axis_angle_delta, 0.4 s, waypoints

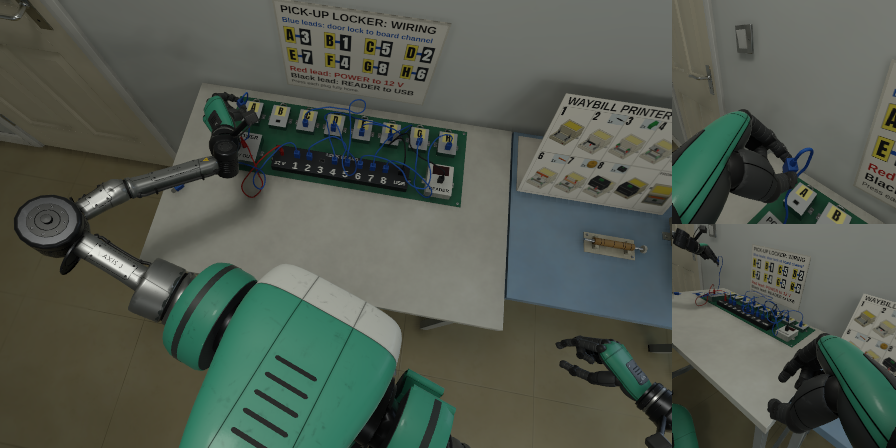R 329 -451 221, -12 55 -83, 75 59 29, 12, tips 15 28 124, 15 66 126, 6 44 74, -10 40 66, -21 39 60. L 514 466 240, 73 9 -67, -20 -92 -34, 3, tips 13 -34 125, 16 -58 126, 7 -45 63, -10 -43 56, -22 -42 51. Base. Camera 107 -33 1061, 28 15 -95, 48 -88 0

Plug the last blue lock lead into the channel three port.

right position: -0.1 0.0 0.1; rotation: -0.61 -0.78 0.12 0.1; gripper: 1.2; thumb: 0.0 0.0 0.0; index: 0.0 0.0 -0.1; middle: 0.0 0.0 0.0; ring: 0.0 0.1 -0.1; little: 0.0 0.0 0.0
left position: -3.4 1.5 4.6; rotation: 0.57 0.01 -0.82 23.1; gripper: 0.0; thumb: 0.6 -2.8 -1.1; index: 0.5 2.8 -1.3; middle: 0.0 0.0 0.0; ring: 0.0 -0.1 0.0; little: 0.0 0.0 0.0
base: 0.0 0.0 0.0
